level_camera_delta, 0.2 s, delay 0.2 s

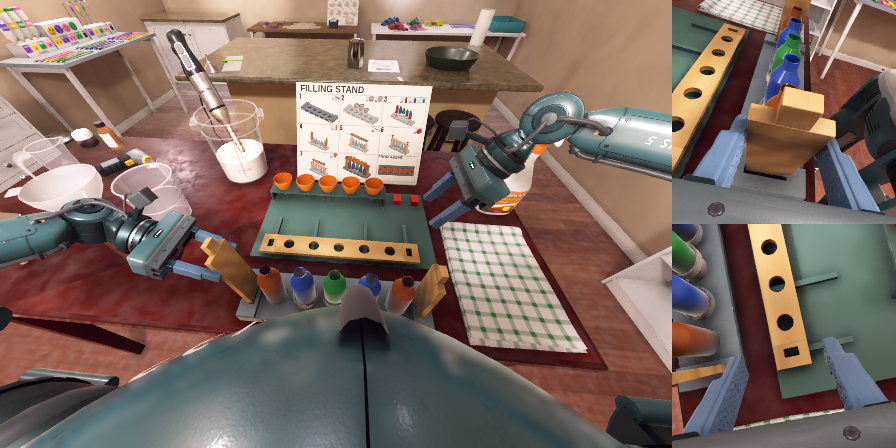R 199 327 318, -46 88 4, 9 0 100, 63. L -212 362 218, 91 41 -12, -10 -6 -99, 55. Base. Head 5 50. Camera 514, 0 76 65, 100 0 0

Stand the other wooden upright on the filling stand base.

R500500500 L498504503500500501492 B500500500
